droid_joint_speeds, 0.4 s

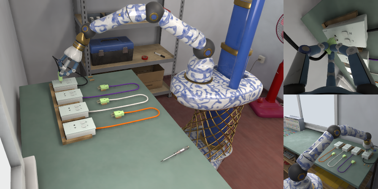R joints 12 51 -15 66 -134 -38 6, 764 -185 89, 60 7 -80, -47 83 -28, 9, tips 0 -15 146, 5 3 143, -14 10 147. Torso joints 429. Base. Camera 862 966 686, -36 -76 -54, -92 40 5

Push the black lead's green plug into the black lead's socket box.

[-0.01, 0.01, 0.01, 0.01, 0.01, 0.02, -0.01, 1.00, 0.000, 0.006, -0.005, -0.011, -0.007, -0.009, 0.008, -0.004, -0.005, 0.000, 0.000, 0.000, 0.000]
